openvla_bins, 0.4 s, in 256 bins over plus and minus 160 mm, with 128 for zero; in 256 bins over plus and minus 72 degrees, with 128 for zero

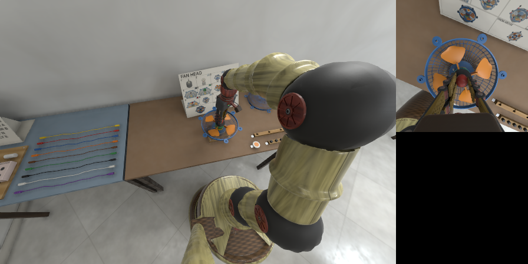R 136 -75 782, 0 51 86, 75 -57 34, 29. Base. Camera 791, 0 -51 -86

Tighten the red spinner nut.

128 128 128 127 168 196 0 128 128 128
